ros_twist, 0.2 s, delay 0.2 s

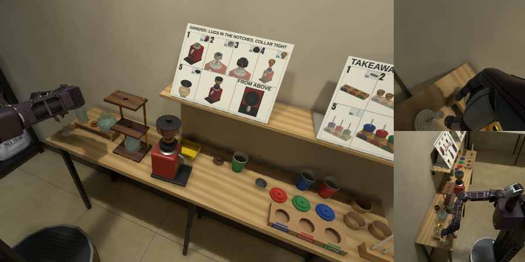R 536 39 117, 0 0 -100, 100 6 0, 16, tips 13 19 104, 13 59 106, 5 36 63, -8 34 56, -18 33 50. Base. Camera -268 -785 867, 77 6 -64, 16 -98 10

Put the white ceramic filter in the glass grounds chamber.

twist: {linear: {x: -0.005, y: -0.004, z: 0.001}, angular: {x: 0.00, y: 0.00, z: 0.00}}
gripper: {position: 0.017}
thumb: {thumb_x: 0.000, thumb_y: 0.000, thumb_z: 0.000}
index: {index_x: 0.000, index_y: 0.000, index_z: 0.000}
middle: {middle_x: 0.000, middle_y: 0.000, middle_z: 0.000}
ring: {ring_x: 0.000, ring_y: 0.000, ring_z: 0.000}
little: {little_x: 0.000, little_y: 0.000, little_z: 0.000}
cmd_vel: {linear: {x: 0.000, y: 0.000}, angular: {z: 0.00}}
